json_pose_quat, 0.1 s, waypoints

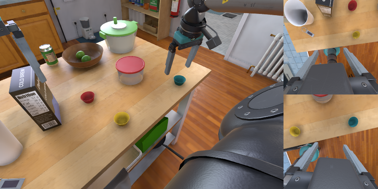R 312 -446 220, 15 -6 -99, -26 -97 2, 80. L 400 -16 332, 0 0 -100, 0 -100 0, 80. Camera 70 -54 532, 52 -47 -71, -67 -74 0
{"right": {"position": [0.312, -0.446, 0.220], "rotation": [0.020, 0.989, -0.128, 0.077], "gripper": 0.080}, "left": {"position": [0.400, -0.016, 0.332], "rotation": [0.000, 1.000, 0.000, 0.000], "gripper": 0.080}}

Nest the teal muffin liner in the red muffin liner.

{"right": {"position": [0.357, -0.538, 0.157], "rotation": [0.035, 0.966, -0.215, 0.138]}}
